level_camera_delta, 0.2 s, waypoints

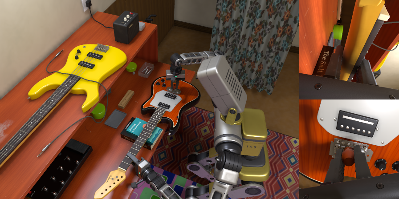R 118 1266 1285, -3 100 -5, -100 -3 1, 17. L -140 1283 800, -68 1 73, 3 -100 5, 22. Base. Camera 1368, -2 73 68, 100 3 0

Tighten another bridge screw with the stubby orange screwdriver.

R500502500498562497492 L500504500500500500478 B500500500
